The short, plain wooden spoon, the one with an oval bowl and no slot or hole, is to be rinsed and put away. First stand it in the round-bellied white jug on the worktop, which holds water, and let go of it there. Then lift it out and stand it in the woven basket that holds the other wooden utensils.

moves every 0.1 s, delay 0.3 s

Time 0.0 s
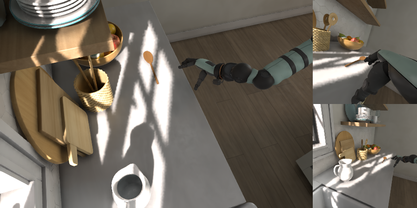C557 R537694413449586506448464577096t515488623i526605624m505606625r484606622l460602603e650635404

hold
Rm500498500
Rm500481499r501490501l500498501
Rm500456485r504458494l505476507
Rm500445462r505437467l511447495
Ri500499500m500460457r503450447l512440467
Rm500483470r501479458l507463454
Rr500497480l501491467
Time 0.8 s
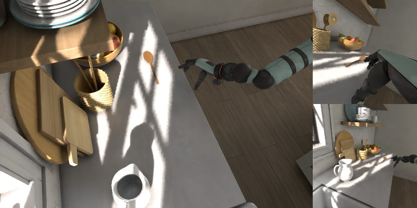C557 R537694413449586506448464577080t515488623i526605624m505560608r488561613l466573609e650635404

Ri500501500m500499494r500499494l499502485
Ri500499501m500500495r500500495l500501494
R497501499501499499500t500503501i499492501
R493503498503496496500t500507501i499488501r500501498
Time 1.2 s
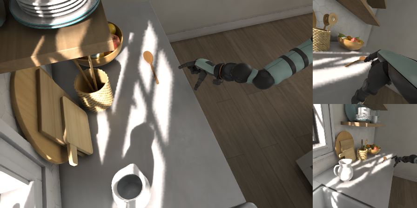C557 R537694413449586506448464577071t515488623i526605624m505543577r489539569l473538562e650635404

R488505497505494494500t500510501i499488500
R486507497507492492500t500511500i499490495
R483508497508491491500t500510498i499490491
R482508497509490491500t500510493i499490487
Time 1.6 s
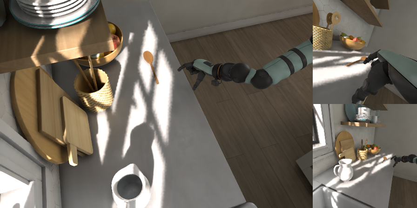C557 R534696412453588507442463573058t515495624i525593626m505543574r489540566l473537560e647636403

R481507497509489491500t500510489i499491489
R482506498509489490500t500510486i499491493
R481505500509489491500t500510490i499491497
R481505501508489491500t500510495i499494499
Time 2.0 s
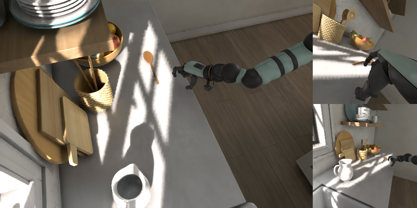C557 R527700411464593513427464558036t515509618i524578612m505543574r489540566l473537560e640636400

R482504502508489491500t500510499i499495500
R481502502509488492500t500505500i500496500
R482502504509488493500
R482501505509488493500t500501500
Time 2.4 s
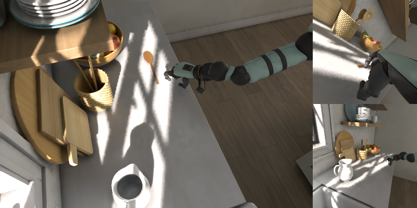C557 R519702412475595520413469539019t515522608i523569609m505543574r489540566l473537560e632636398

R482501506509488492500
R482500506509488493500t500502500
R483499507508488493500t500500499i500498499l500500499
R484499508508489494500t500504498i499494498m500500498r500500498l500500498
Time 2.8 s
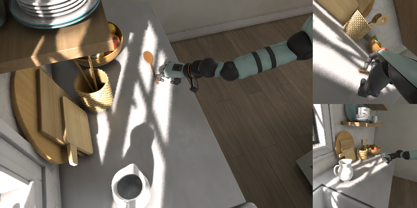C557 R510703415482593531404477515015t516525609i523566609m505543574r489540566l473537560e623634398

R486498507507490495500t500499500i500500501m500501500r500501500l500500499
R490499506505492496500t500504500i500498500m500500499r500500499
R493500504503495497500t500500501i500503501m500500501r500500501l500500501
hold
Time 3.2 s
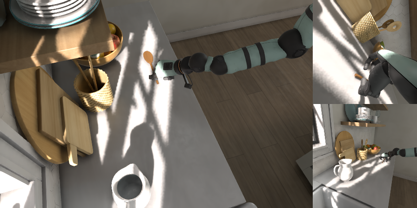C557 R504702418485591539401484498011t516527607i522563608m505544573r489540565l473537559e616633399

Ri500503501
R501500500
Rt500501500i500499500
R500503502
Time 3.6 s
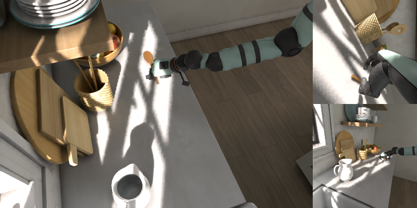C557 R502702419486590540401487494012t515527608i523566610m505544574r489540566l473537559e614632399

R499508504
R497512506
R497515508
R497516508
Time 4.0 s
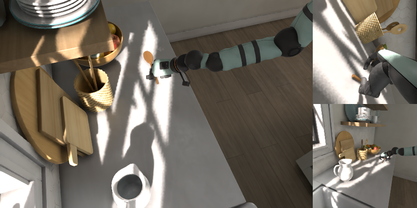C557 R502704420485590540401487494011t516528608i522565610m505544574r489540566l473537559e613632400

R498515506
R498511504
R499507501
R500504500
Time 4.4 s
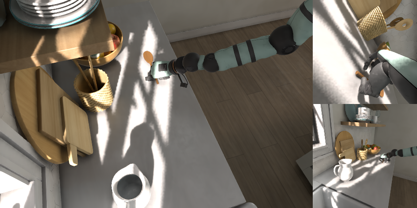C557 R500711423486590540401487494011t516528608i522565610m505544574r489540566l473537559e608630401

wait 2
Rt501501501i500498500
Rt501504501i500495500
hold
Ri500495500
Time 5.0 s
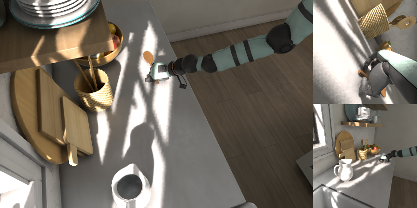C557 R500712424486590540401487494011t515528608i522564609m505544574r489540566l473537559e607630401

Rt501503500i500495500
Ri500495500
Rt501503500i500495500
Rt500504500i499495500
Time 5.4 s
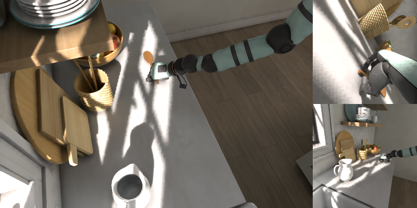C557 R500712424486590540401487494003t515532608i522557610m505544574r489540566l473537559e607630401

Rt500499500i500499500
Rt501507497i499494496m500500499r500500499l500500499
Rt502514493i499488491m500500497r500500497l500500497
Rt503518490i499484488
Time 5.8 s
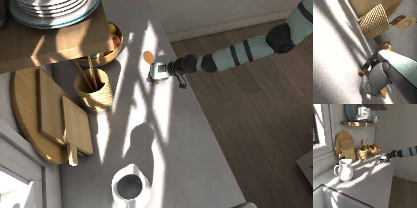C557 R500712424485590540401487494000t515533609i521554610m505544574r489540566l473537559e607630401

Rt503517491m500500497r500500497l500500497
Rt504518491i499483488m500500497r500500497l500500498
Rm500500497l500500498
Rm500500497r500500497l500500498
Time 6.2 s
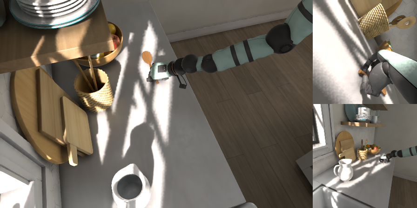C557 R500712424485590540401487494000t514535607i521554609m505544571r489540563l473537556e607630401

hold
R501500499m500500497r500501497l500501498
R501495495496501500500
R500489491492503501500i499482487m500500497r500501498l500501498
R499482488489505501500t505512494i499486490r500501498
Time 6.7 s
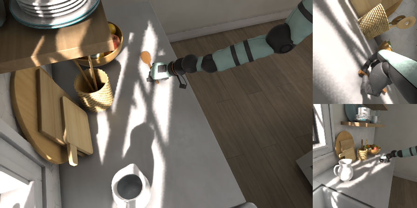C557 R500712424485590540401487494000t514535607i521554610m505544567r489540559l473538554e607630401

R498478483487505501500t504507497i499490494m500501498l500501499
R498476480485506502500i499491494r500501499l500501499
R499475478484506502500m500501499l500501499
R498474476484506501500r500501500
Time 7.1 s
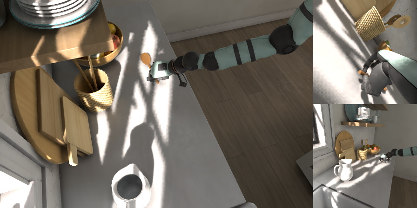C557 R500706418486595528401485501000t513536608i521554610m505544564r488542556l473539551e611631401

R498475475484506501500t503508496i499490493l500501500
R498476475483506501500t503507497i499491494
R498476474483506501500t504509496i499489493
R498476473484506501500t504511495i499488491
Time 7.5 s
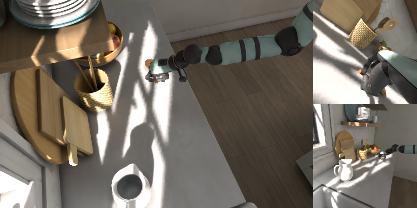C557 R499695407485599506402484514000t514535608i521554610m505545562r488543555l472540550e615633400

R499478472484506501500t503510496i499489493
R498480471484506502500t504512495i499488491
R497480471484506502500t504513494i499486490
R498481470483506501500t504515492i499484488
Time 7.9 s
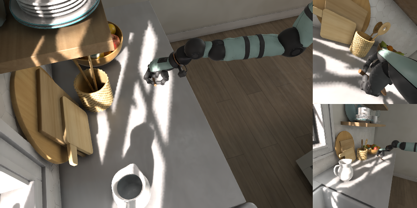C557 R498684394483597482405488527000t514535608i521554610m505545562r488543556l472540551e617633400

R498482470483506501500t505517491i499483487
R498483470484506501500t505518491i499482486
R498484469484506502500
R498486468484506502500
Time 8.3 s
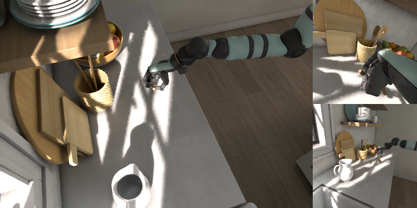C557 R497674378477588458409495540000t514535608i521554610m505545562r488543556l472540551e617633399

R498486468484506501500
R497483468485506501500
R498479468487505502500t505515492i499484487
R498473468489504501500t505513494i499485489
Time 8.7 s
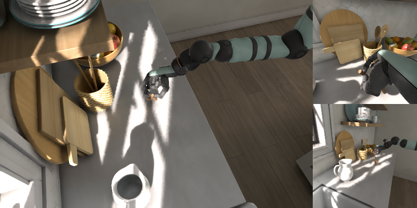C557 R496668365471576442412503548000t514535608i521554610m505545562r488543556l472540551e618633397

R498468469490504501500t504508496i499489492r500500499
R497464468491503501500t504507497i499490493
R498464468493503500500t504509496i499489492
R497462468493503501500t503508497i499491493r500500501
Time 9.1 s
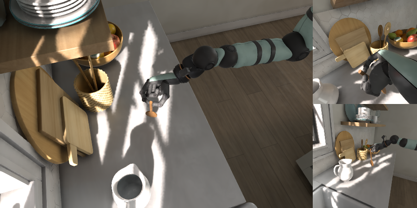C557 R494655349464562430417512554000t514535608i521554610m505545562r488543555l472540551e616633393

R499462468493502501500
R498462469493503501500
R497462468493503501500
R498464469493502500500
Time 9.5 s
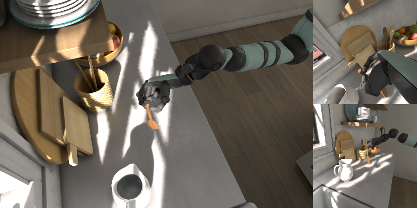C557 R494640336461554426419517556000t515535608i521554610m505545562r488543555l472540551e612631387

R498467472493502500500
R498474476495502500500
R499481482497502500500
R500489491498501501500
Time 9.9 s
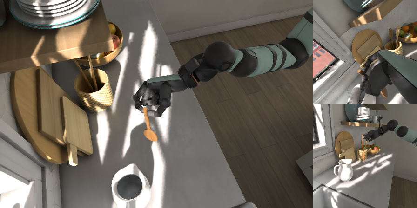C557 R492623322457545422421523557000t515534608i521554610m505545562r488543556l472540551e605627379

R500497498
hold
hold
B499501500
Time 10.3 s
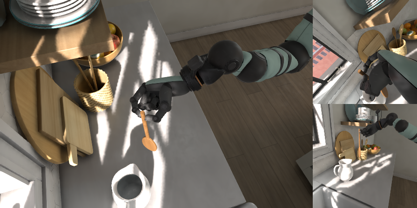C557 R492616316455541421422525557000t515534608i521554610m505545562r488543556l472540551e603625375

B492507500
B481517500
B471527500
B466533500
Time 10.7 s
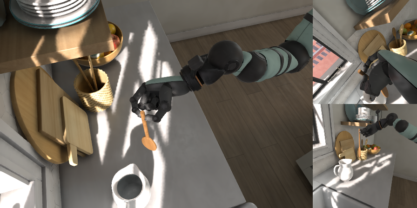C557 R491616315455542421422524557000t515534608i521554610m505545562r488543556l472540551e603625373

B465533500
B470528500
B480519500
hold
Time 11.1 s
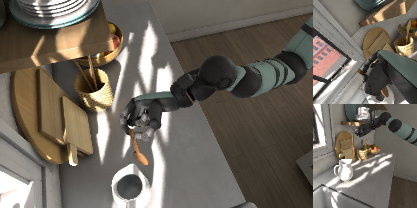C557 R483616299455541421422524557000t515534608i521554610m505545562r488543556l472540551e593625356

hold
hold
hold
hold
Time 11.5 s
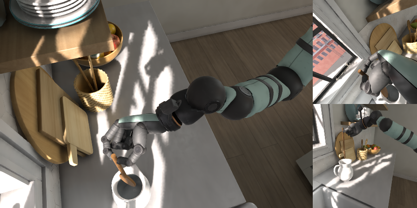C557 R478616290455541421422524557000t515534608i521554610m505545562r488543556l472540551e590625350

hold
R498508500
R495517500
R495524499501500500500
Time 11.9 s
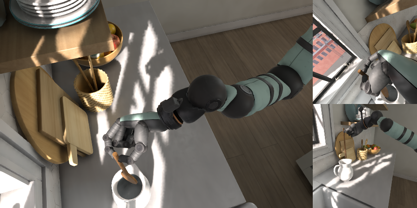C557 R479616291455541421422524557000t515534608i521554610m505545562r488543556l472540551e590625350

R495528498
R497534498502500499500
R498536497503500498500i499490493
R499535495504500498500i499491494
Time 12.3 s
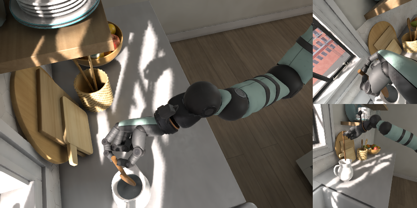C557 R477624290455542421422524557000t515534608i521554610m505545562r488543556l472540551e591626352

R498534494505500499500
R498533493506500498500
R497531492507500497500t502509496i499490493
R497528492507500497500t503511495i499488492
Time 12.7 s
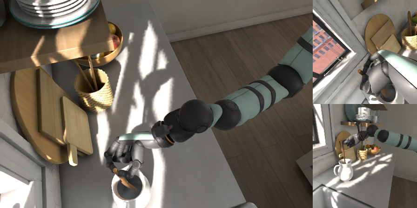C557 R476642288457548424422522558000t515534608i521553610m505545562r488543556l472540551e592626351

R497526492508500498500t503513494i499487491
R498524492508500498500t503512494i499488491
R498520492506500497500t503509496i499490493
R498517495505500498500t503508497i499491494
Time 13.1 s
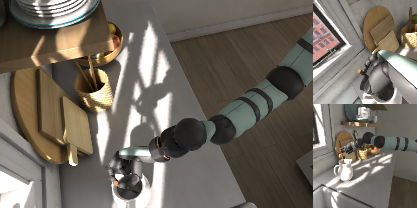C557 R475654286459556429423520560000t515535608i521553610m505545562r488543556l472540551e588623347

R498513496504500499500
R499510497
R499506498501500499500
hold
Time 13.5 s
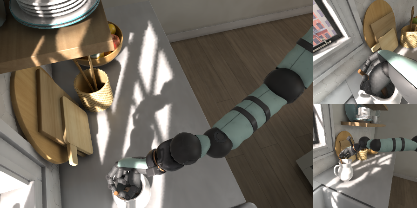C557 R474663283461564434423516562000t515534608i521553610m505545562r488543556l472540551e585620343

Rt502509495i499490493
Rt502511495i499488492
Rt503513494i499487491
Rt502512495i499488492
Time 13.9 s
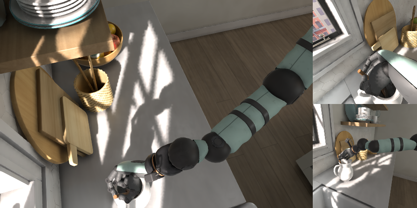C557 R473665282461565435423516562000t516534609i521553610m505545562r488543556l472540551e584619342

Rt501505498i500495497
Rt500499500i500501500
hold
Rt500499500i500501500
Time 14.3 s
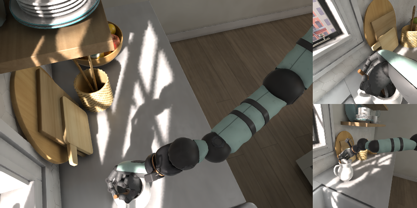C557 R473665282461565435423516562000t515534608i521553610m505545562r488543556l472540551e584619342

Rt500498500i500502500
Rt500497500i500504500m500499502r500499502l500499502
Rt500494500i501508500m500499506r500498506l501498505
Rt500492500i501510500m500500507r500497507l501497506
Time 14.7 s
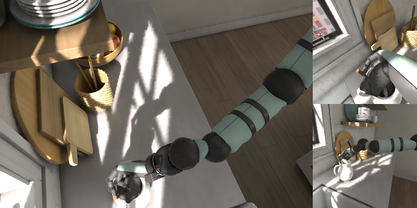C557 R474665282461565435423516562002t515533608i522555610m505545562r488543556l472540551e584619342

Rt500494500i501508500m500500506r500498506l500498505
Rt500498500m500500506r500499504l500500504
Rt500501500r500500503l500500502
Rt500499500i500502500
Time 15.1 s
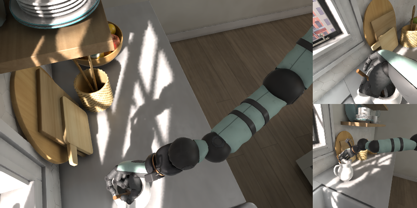C557 R474665282461565435423516562013t515526608i522564610m505544569r489540562l473538556e584619342

R502498503t500495500i500505500l500500501
R504496507t500492501i501508500
R506494510t500493501i501507500
R507492512t500496500
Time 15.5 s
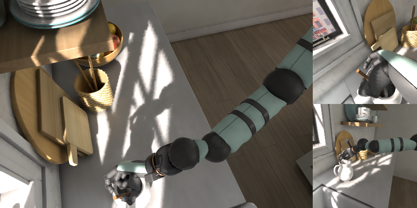C557 R474665283461565435423516562017t515524608i523569610m505544574r489540566l473538559e585619342

R507492513i500502500
R507493513
R506493511
R505494509
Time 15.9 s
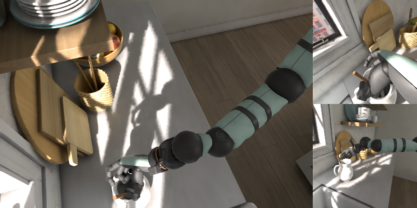C557 R477662288461565435423516562027t515517609i524576610m505544574r489540566l473538560e589623346

R502497505
hold
hold
hold
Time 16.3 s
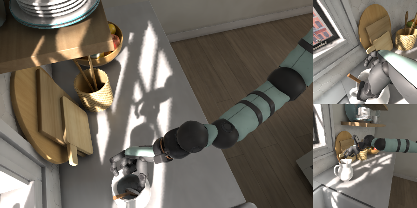C557 R479659292461565435423516562028t515517609i524576610m505544574r489540566l473538560e592625349

R497503496496501500500t501505500i500497500
R494507491492501501500t500507500i499493500
R492510488490501501500i499495500
R491511486489502500500i500495500
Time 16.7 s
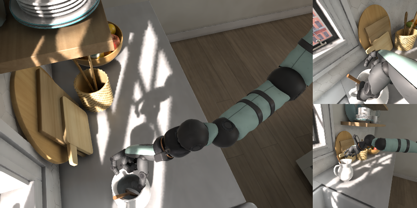C557 R478660291461563433424518562027t515518609i523575610m505544574r489540566l473538560e591625349

R491509486490502500500t500501500i499495500
R493508488493501500500
R495505491t500501500
R496503493499500500500t500503500
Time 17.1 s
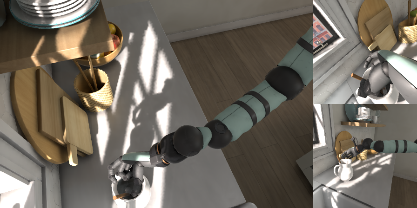C557 R475663285459554426425526561017t515524609i523569610m505544574r489540566l473538560e588623348

Rt500500499i500498499
Rt501504498i500494497m500500498r500500498l500500498
Rt500501500i500501500m500500501r500500501l500499500
Rt500503500i500498500m500499500r500500499l500500499
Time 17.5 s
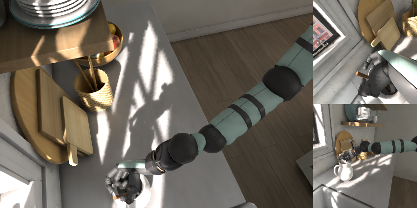C557 R472665281458550424425528560014t515526609i523565610m505544574r489540566l473538560e585621346

Rt500499501i500501502m500500501r500500501l500500501
Rt500503501i500496501
Rt500504500i500496500
Rt500505500i500495500
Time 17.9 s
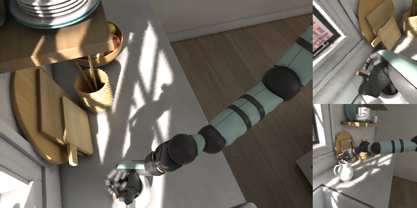C557 R472665281458550424425528560010t516528608i522562609m505543574r489540565l473538559e585621346

Rt500504500i500495500
Rt500503500i500495500
Rt500503500i500495500
Rt500504500i500499500
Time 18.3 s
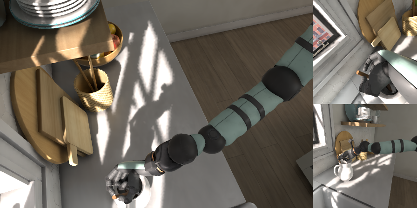C557 R472665281458550424425528560004t516532608i522558610m505544574r489540566l473538560e586621346

Rt501505497i500495496m500500499r500500499l500500499
Rt502511493i499489492m500500497r500500497l500500497
Rt503516490i499483488
Rt503515492m500500497r500500497l500500497
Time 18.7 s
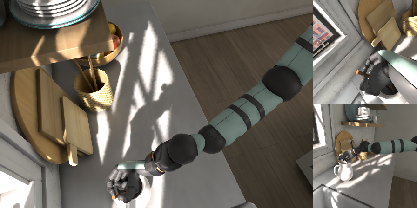C557 R473665281458550424425528560000t515535609i522555610m505544574r489540566l473538560e586621346

Rt503516492i499483488m500500497r500500497l500500498
Ri499483488m500500497l500500498
Rm500500497r500500497l500500498
Rm500500497l500501498
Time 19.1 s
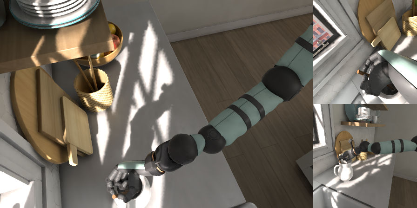C557 R473665281458550424425528560000t514536607i521554610m505544570r489540562l473538556e586621346

Rm500500497r500501497l500501498
hold
R501497500m500500497r500501498l500501498
R501491502499500501500
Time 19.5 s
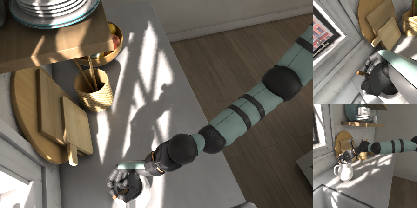C557 R473665281458550424425528560000t514536607i521554610m505544566r489540559l473538553e585621346

R503484505497500502500
R504476507494501503500t505516492i499483487m500501499r500501499l500501499
R505470508492501503500
R505466509490500504500
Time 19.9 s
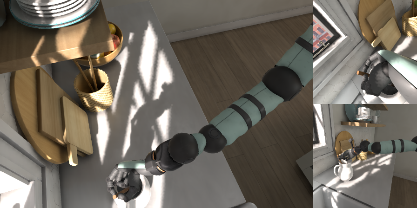C557 R473662282458548423425528559000t514536607i521554610m505544563r488541557l472539551e587623348

R506464510490500505500
R505462509491500505500
R504459507492500504500
R504458506494500503500
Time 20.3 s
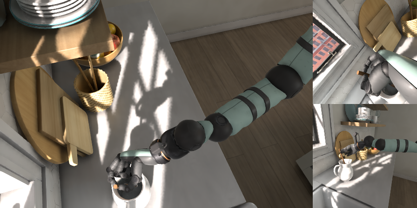C557 R476646286454534418423532556000t514536607i521554610m505545562r488542556l472540551e593627354

R505460507495500503500
R506462509496500503500
R510468514497501503500
R516475521498502504500
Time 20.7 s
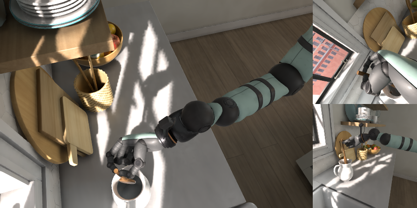C557 R477629289453524415422533553000t514536607i521554610m505545562r488542556l472540551e595628356

R523484529498504505500
R527492536499505505500
R529497540500505505500
R528498543500506506500
